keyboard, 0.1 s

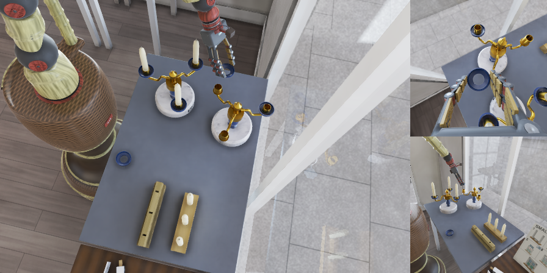R 127 1004 724, 35 89 -31, -63 -2 -77, 61. Camera 1247, 4 92 39, 100 -5 0

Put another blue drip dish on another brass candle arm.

> a7 f1 s13 q1 x10
